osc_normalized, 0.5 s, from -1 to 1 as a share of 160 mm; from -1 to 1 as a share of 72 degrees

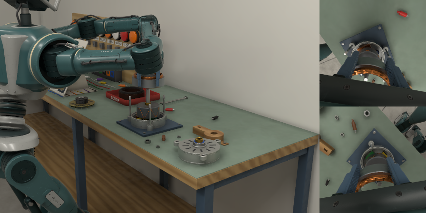R 386 -253 1043, -2 -4 -100, -83 56 0, 57. L 462 -143 1043, 2 3 -100, 81 -58 0, 57. Base. Camera -467 -1500 1412, 56 77 -29, 81 -59 0

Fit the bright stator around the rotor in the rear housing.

[-0.010, -0.006, -0.452, 0.000, 0.000, 0.000, -0.01, -0.009, -0.009, -0.448, 0.000, 0.000, 0.000, -0.01, 0.000, 0.000, 0.000]
